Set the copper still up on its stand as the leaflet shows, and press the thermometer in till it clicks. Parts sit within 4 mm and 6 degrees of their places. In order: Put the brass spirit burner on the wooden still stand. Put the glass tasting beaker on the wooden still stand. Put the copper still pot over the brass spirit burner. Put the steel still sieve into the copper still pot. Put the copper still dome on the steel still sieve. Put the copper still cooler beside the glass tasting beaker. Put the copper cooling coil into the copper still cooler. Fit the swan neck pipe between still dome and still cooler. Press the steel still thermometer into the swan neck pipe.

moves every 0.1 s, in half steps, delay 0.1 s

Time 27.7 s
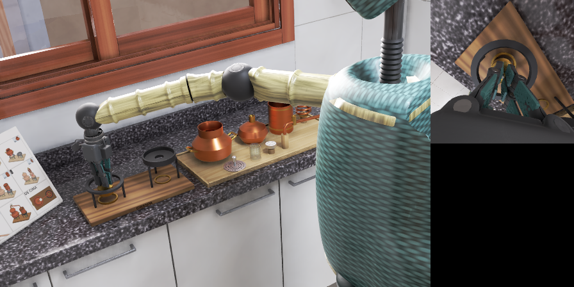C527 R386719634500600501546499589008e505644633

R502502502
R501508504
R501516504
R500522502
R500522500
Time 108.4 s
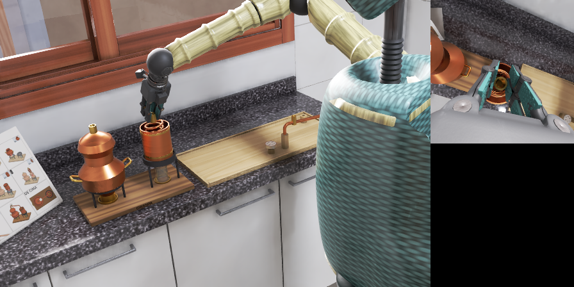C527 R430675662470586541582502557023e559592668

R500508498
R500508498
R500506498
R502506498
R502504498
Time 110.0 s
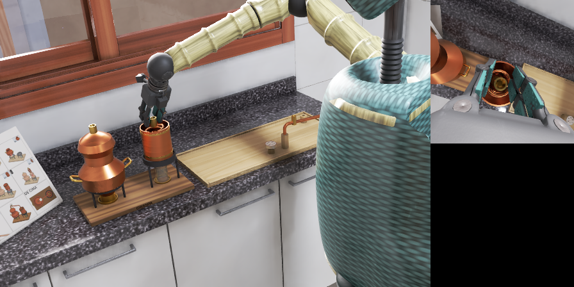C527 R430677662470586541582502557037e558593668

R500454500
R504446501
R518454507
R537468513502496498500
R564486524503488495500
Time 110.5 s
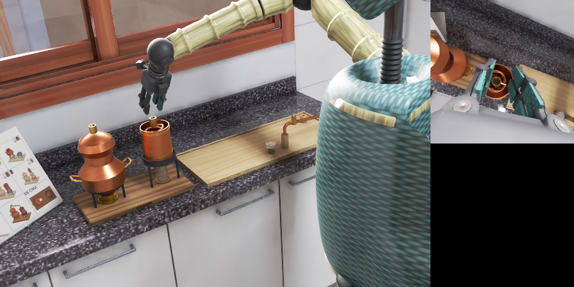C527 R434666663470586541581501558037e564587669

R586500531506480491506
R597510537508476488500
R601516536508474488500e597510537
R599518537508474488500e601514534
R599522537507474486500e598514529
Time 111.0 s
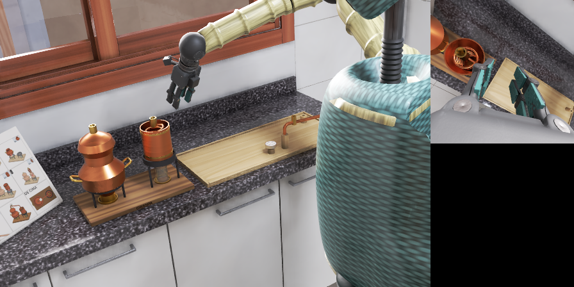C527 R460668673468586540566489575043e590588678

R599522537507474486500
R599522535510474488500
R599524535510474488500
R599526535507476486500
R597526535507474486500
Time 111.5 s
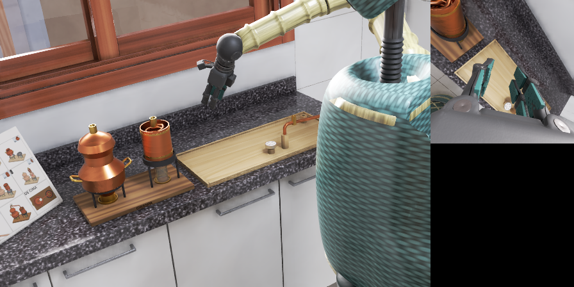C527 R487675683468586540543476587043e619593683

R597528535507474486500
R597526535509474486500e602540501
R599526535509474486500e608548498
R599528537508474488500
R599530537508476488500
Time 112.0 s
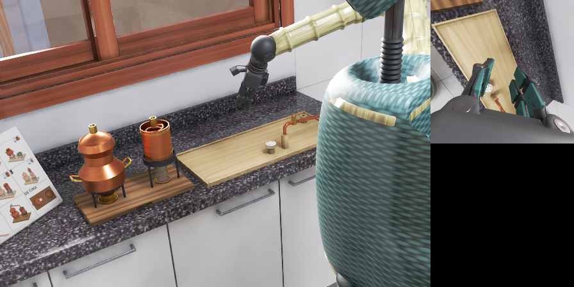C527 R515683693468587538516465592043e649605683

R597530535509476486500
R595532536509474486500
R595532536507474486500
R597534535507474486500
R595536536510474488500
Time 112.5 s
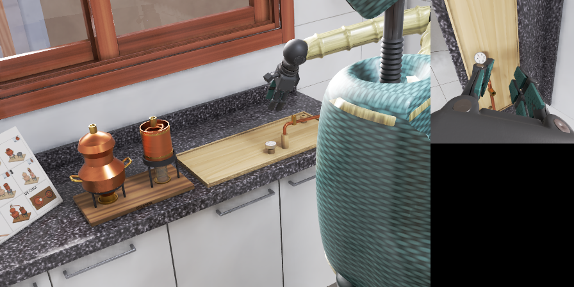C527 R541692703469587537488458590043e678624676

R593540536510476488500
R591546536509476486500
R585548538507476486500
R572554534506480489500
R555554530507484493500
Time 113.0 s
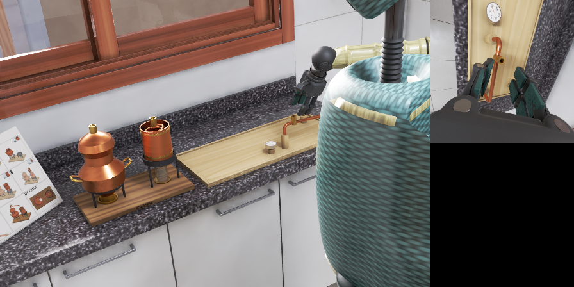C527 R565705713470588537464454581043e699650663

R533542520
R512528508502498498500
R500512500
R496502499
hold
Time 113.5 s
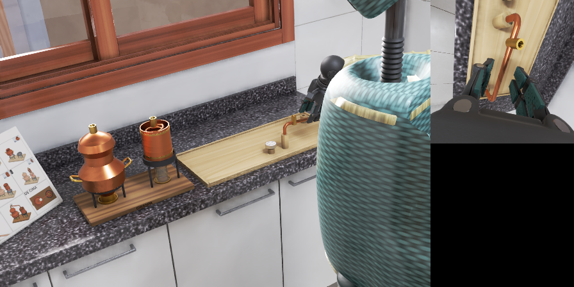C527 R569712717470588537459453578043e702655661

hold
R500498498
hold
R498502502
R495508503
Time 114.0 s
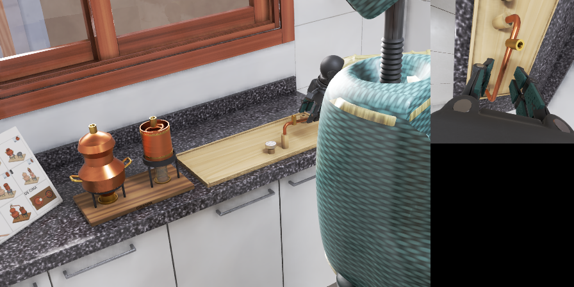C527 R569712717470588537459453578043e702654661

R491516504
R487524509
R490524510
R493520506
R496512503
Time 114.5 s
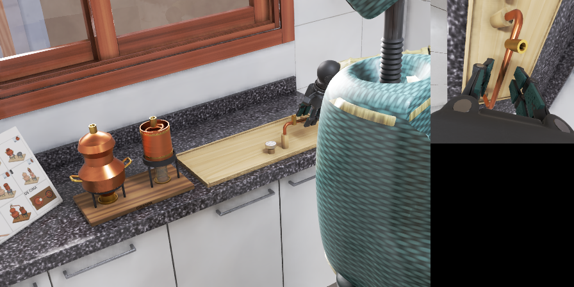C527 R567718719470588537459453578043e698650664

hold
R498498498
R498498498500500500460
R498498498500500500460
R500498498500500500460
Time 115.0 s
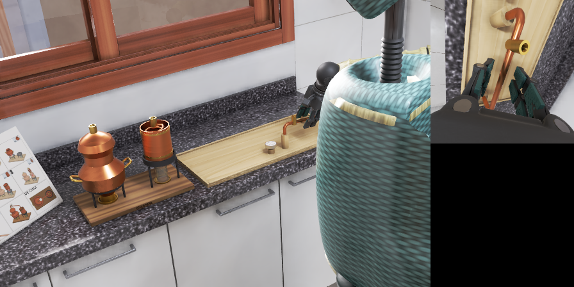C527 R566718719470588537459453579027e698649664

R500498498500500500472
hold
hold
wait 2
R500486500
R500472498
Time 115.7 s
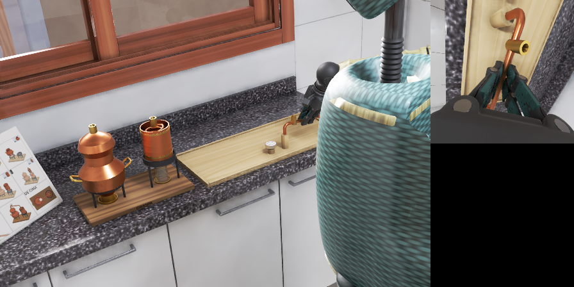C527 R566717719470588537459453579011e698649664

R500458498
R495446497
R480440490
R460436482
R437438470
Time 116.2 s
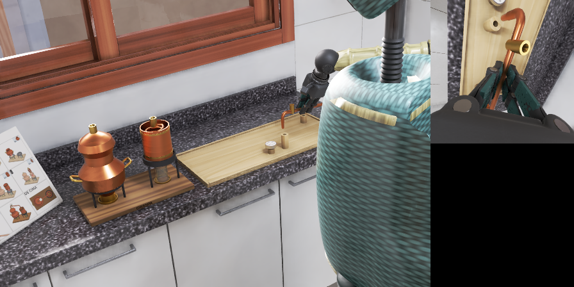C527 R562703717470588537460453579011e696646666

R421440463
R412442459
R407448456e422412538
R407452454
R407456456
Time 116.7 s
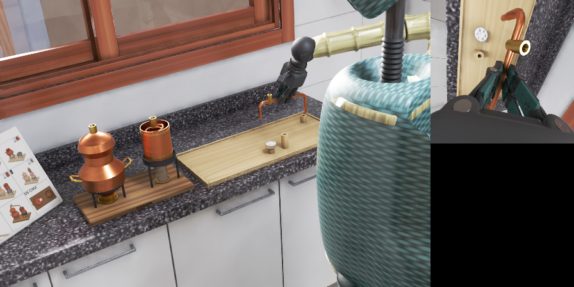C527 R539689707471588537460453579011e675621677

R410456457
R410460459
R408460458
R405460456e404442512
R407462454
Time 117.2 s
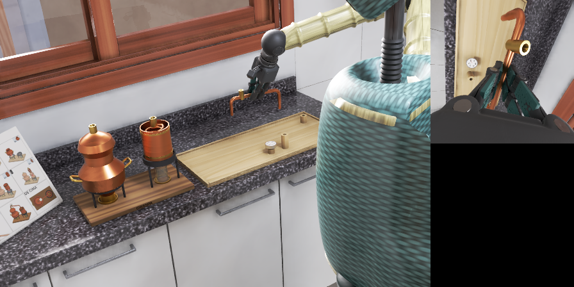C527 R514678695471588537460454579011e648600682

R407462456500500502500
R407464456
R407464456
R407464454
R407466454
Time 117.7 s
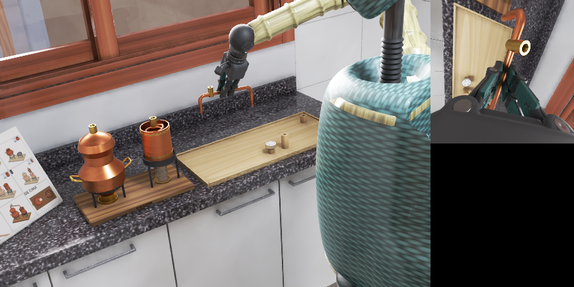C527 R488668683471588537460453579011e620586680

R405466456e405472485
R405466456
R407468456
R407468456
R407468454
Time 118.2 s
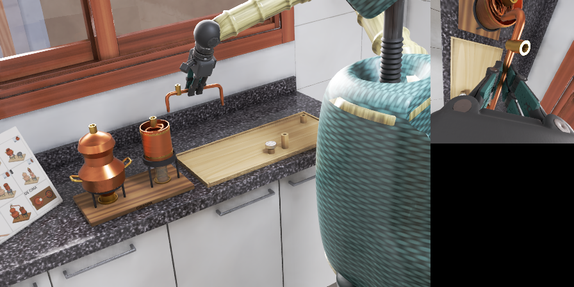C527 R462660671471588537460453579011e593578674

R405470454
R405472456
R405474456
R405476456500500502500
R404476452
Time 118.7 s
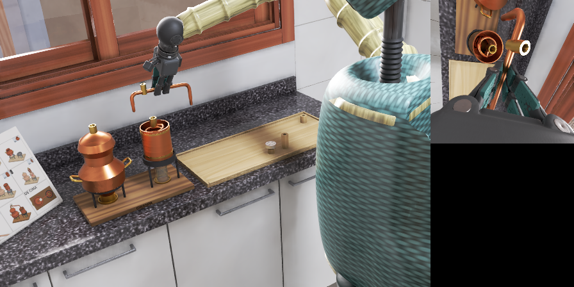C527 R436652659471588537460454579011e567575663

R405482454
R405488454
R414500460
R430512469500500502500
R459520480
